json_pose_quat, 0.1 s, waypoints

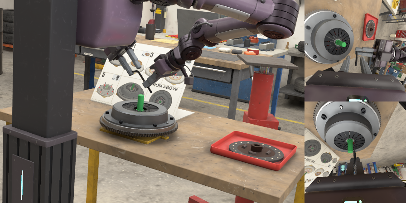R 360 -20 985, 0 71 -70, -100 1 0, 6. L 353 37 1028, 0 -70 -72, 0 -72 70, 30. Base. Camera -891 -815 1296, 83 51 -24, 54 -84 9
{"right": {"position": [0.360, -0.020, 0.985], "rotation": [0.273, -0.649, 0.656, 0.272], "gripper": 0.006}, "left": {"position": [0.353, 0.037, 1.028], "rotation": [0.377, 0.926, 0.000, 0.002], "gripper": 0.030}, "base": [0.000, 0.000, 0.000]}

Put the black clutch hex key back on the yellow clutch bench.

{"right": {"position": [0.371, -0.036, 0.985], "rotation": [0.268, -0.653, 0.655, 0.269], "gripper": 0.000}, "left": {"position": [0.356, 0.087, 1.048], "rotation": [0.336, 0.942, -0.001, 0.004], "gripper": 0.070}}
